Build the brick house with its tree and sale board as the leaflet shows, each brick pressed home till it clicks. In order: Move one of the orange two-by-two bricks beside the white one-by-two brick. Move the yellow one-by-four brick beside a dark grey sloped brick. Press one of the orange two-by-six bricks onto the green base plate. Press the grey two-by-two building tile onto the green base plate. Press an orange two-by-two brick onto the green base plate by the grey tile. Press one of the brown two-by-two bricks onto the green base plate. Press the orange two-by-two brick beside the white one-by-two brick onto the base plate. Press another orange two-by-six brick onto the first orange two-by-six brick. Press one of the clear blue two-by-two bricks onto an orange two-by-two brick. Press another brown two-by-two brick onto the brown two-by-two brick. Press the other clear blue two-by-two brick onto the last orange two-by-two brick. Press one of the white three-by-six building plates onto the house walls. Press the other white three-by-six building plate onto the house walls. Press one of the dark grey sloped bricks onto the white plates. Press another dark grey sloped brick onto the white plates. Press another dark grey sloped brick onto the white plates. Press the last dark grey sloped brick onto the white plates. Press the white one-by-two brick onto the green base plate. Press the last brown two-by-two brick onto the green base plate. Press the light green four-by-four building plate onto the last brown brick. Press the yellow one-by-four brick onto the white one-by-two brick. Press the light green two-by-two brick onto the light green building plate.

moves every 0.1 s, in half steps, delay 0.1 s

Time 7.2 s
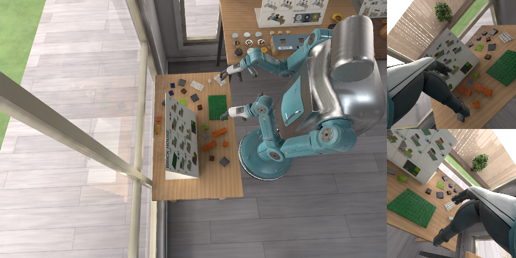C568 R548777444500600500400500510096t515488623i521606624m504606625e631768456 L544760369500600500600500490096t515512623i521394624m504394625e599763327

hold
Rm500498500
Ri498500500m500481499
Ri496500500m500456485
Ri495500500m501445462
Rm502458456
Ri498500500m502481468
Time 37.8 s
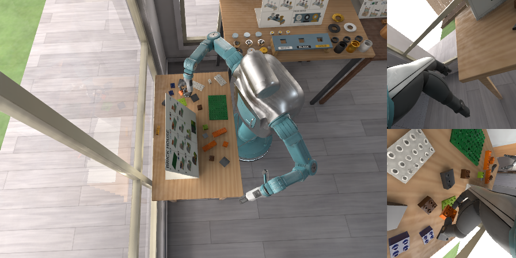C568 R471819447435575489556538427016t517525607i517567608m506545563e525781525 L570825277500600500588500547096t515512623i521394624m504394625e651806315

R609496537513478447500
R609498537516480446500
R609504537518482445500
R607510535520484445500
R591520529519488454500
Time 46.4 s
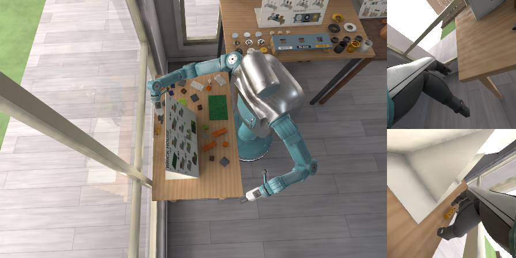C568 R433817395486598489521492403047t515504623i515589624m506544574e485789469 L570825277500600500588500547096t515512623i521394624m504394625e651806315

R475514424511532510500
R483518453506520507500
R492518477502510506500
R497512495
R499504498500502500500
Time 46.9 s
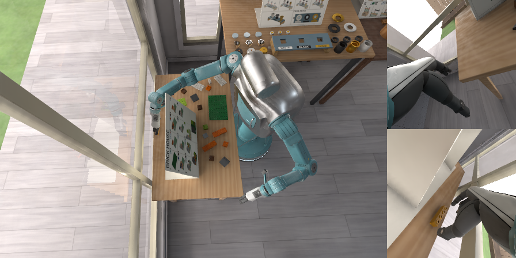C568 R428821382479598500501500400047t515504623i515589624m506544574e484787455 L570825277500600500588500547096t515512623i521394624m504394625e651806315

hold
hold
hold
R501514498
R503526495499500502500
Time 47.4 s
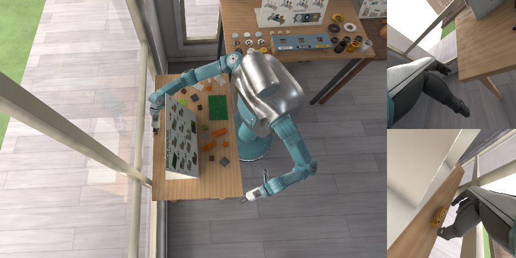C568 R428821381479598500500500400047t515504623i515589624m506544574e484787455 L570825277500600500588500547096t515512623i521394624m504394625e651806315

R503532495
R499528498
R500522500
R500516500
R501512502
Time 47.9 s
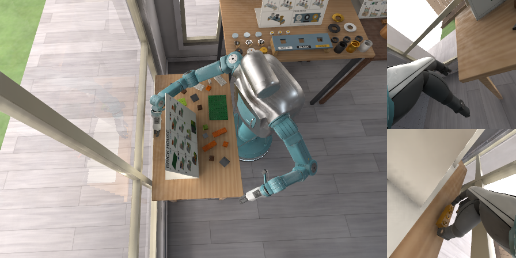C568 R429828381478598499500499400047t515504623i515589624m506544574e485790455 L570825277500600500588500547096t515512623i521394624m504394625e651806315

R500508500
hold
Rt499501499i500497496
Rt500505493i500495492
hold
Rt500504493i500496492
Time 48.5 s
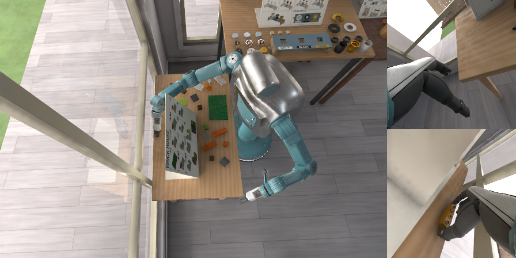C568 R429829381478598500500500400043t515506622i515585620m506544574e486791455 L570825277500600500588500547096t515512623i521394624m504394625e651806315

Rt500502500i500498501
Rt500505502i500495502m500500498
Rt501510502i501491503m500500497
Rt501511500i501490500m500500497
Rt500511498i501490498m500500497
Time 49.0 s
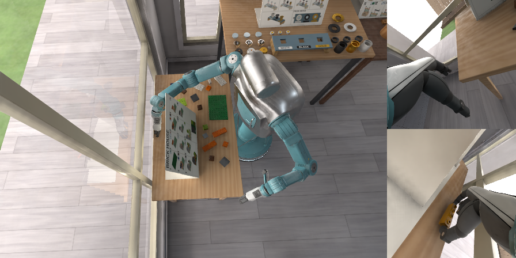C568 R429829381478598499500500400039t515509618i515583618m506544573e486791455 L570825277500600500588500547096t515512623i521394624m504394625e651806315

R500496500m500500497
R500490500m500500497
R500482500i501490498m500500497
R501478502
R501484502t501510499m500500497
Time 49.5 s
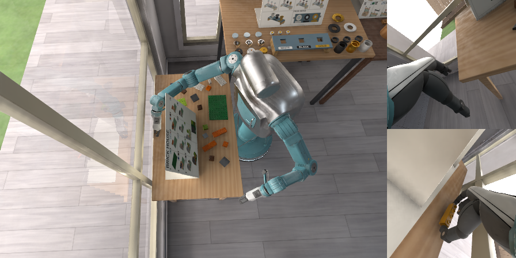C568 R429827381478598499500500400039t515510618i515583617m506544568e485790455 L570825277500600500588500547096t515512623i521394624m504394625e651806315

R500494500
Rm500500497
hold
hold
R501486502500492500500t501516499i501486498m500501499
R502470506500484500500t502518498i502484497
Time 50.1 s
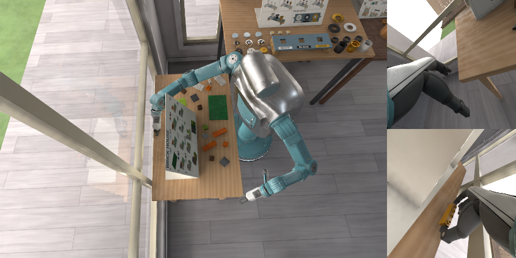C568 R429825381478598499500500400039t515509617i515583617m506544564e485790455 L570825277500600500588500547096t515512623i521394624m504394625e651806315

R503454526500474500500t502519497i502483496
R507448550501466498500
R512454584501462498500
R519468611500460500500
R522488627500458500500
